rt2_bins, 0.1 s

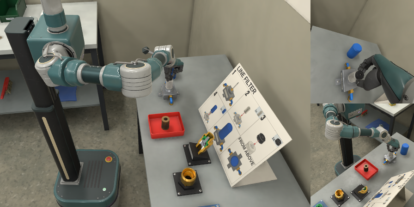R 506 90 118, 0 0 -100, 48 88 0, 25, tips 15 24 125, 25 63 127, 7 64 126, -10 40 66, -21 40 59. Base. Camera 425 -958 968, 1 71 -70, 100 0 1

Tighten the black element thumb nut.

0 128 128 128 128 128 128 235 129 137 125 127 124 126 128 124 126 128 128 127 128 128 126 128 128 128
